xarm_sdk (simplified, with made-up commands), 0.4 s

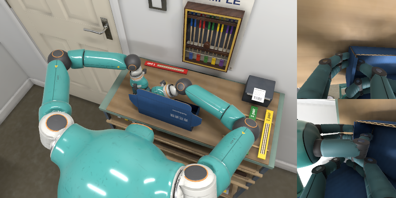R 381 120 930, -26 82 -51, 2 -52 -85, 0, tips 0 -12 145, 12 0 142, -12 6 145. L 429 128 883, -7 -14 -99, 1 -99 14, 0, tips 0 18 143, 12 1 145, -12 0 144. Base. Camera -128 -234 1855, 48 29 -83, 39 -92 -9
right.set_servo_cartesian([380.7, 119.9, 930.0, -120.9, 6.6, 13.6])
right.set_gripper_position(0)
right.move_thumb(0.0, -11.9, 145.4)
right.move_index(11.5, -0.2, 142.2)
right.move_middle(-11.5, 5.8, 144.7)
left.set_servo_cartesian([428.8, 128.0, 883.3, 172.1, 3.8, -0.2])
left.set_gripper_position(3)
left.move_thumb(0.0, 18.2, 143.4)
left.move_index(11.5, 1.0, 144.7)
left.move_middle(-11.5, 0.2, 144.1)
base.move(0.0, 0.0, 0.0)

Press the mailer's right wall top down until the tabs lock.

right.set_servo_cartesian([380.8, 114.5, 913.3, -121.3, 7.0, 13.6])
right.set_gripper_position(85)
right.move_thumb(0.0, -12.1, 145.5)
right.move_index(11.5, 21.9, 149.7)
right.move_middle(-11.5, 13.7, 147.4)
left.set_servo_cartesian([428.8, 128.3, 877.7, 172.1, 4.0, -0.2])
left.set_gripper_position(0)
left.move_thumb(0.0, -2.6, 134.5)
left.move_index(11.5, 18.2, 134.1)
left.move_middle(-11.5, 15.5, 135.8)
